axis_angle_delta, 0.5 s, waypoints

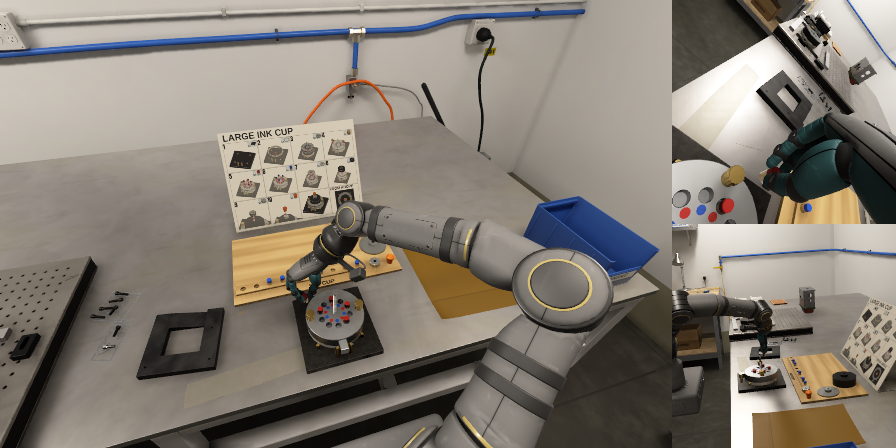R 437 87 112, 1 0 -100, 14 99 0, 4, tips 13 31 105, 20 47 105, 5 48 106. Base. Camera 21 135 661, 73 -21 -65, -27 -96 0

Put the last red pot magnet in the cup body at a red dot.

position: -4.9 -4.0 -2.9; rotation: -0.01 0.04 1.00 12.9; gripper: 0.0; thumb: -0.1 0.6 -0.2; index: -0.1 -0.3 -0.1; middle: 0.0 -0.5 -0.2
base: 0.0 0.0 0.0
